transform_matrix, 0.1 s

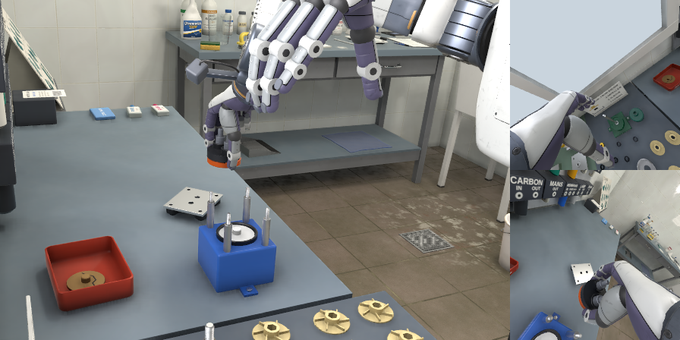R 506 -285 173, 0 -3 -100, 5 -100 3, 51, tips 15 13 124, 24 78 125, 7 80 125, -10 43 56, -22 42 51. L 572 116 390, 0 0 -100, -100 0 0, 96, tips 15 12 123, 21 -106 124, 4 -106 125, -13 -107 122, -28 -104 102. Base. Camera 819 528 505, -39 -84 -38, -92 39 6
right matrix: 0.999 0.047 0.000 0.506 0.047 -0.999 -0.026 -0.285 -0.002 0.026 -1.000 0.173; gripper: 0.051; thumb: 0.015 0.013 0.124; index: 0.024 0.078 0.125; middle: 0.007 0.080 0.125; ring: -0.010 0.043 0.056; little: -0.022 0.042 0.051
left matrix: 0.000 -1.000 -0.001 0.572 -1.000 0.000 0.000 0.116 0.000 0.001 -1.000 0.390; gripper: 0.096; thumb: 0.015 0.012 0.123; index: 0.021 -0.106 0.124; middle: 0.004 -0.106 0.125; ring: -0.013 -0.107 0.122; little: -0.028 -0.104 0.102
base: 0.000 0.000 0.000

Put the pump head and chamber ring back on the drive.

right matrix: 1.000 -0.014 -0.006 0.510 -0.014 -1.000 -0.018 -0.231 -0.006 0.019 -1.000 0.173; gripper: 0.036; thumb: 0.016 0.029 0.122; index: 0.023 0.070 0.124; middle: 0.007 0.071 0.124
left matrix: 0.000 -1.000 0.000 0.572 -1.000 0.000 -0.001 0.116 0.001 0.000 -1.000 0.391
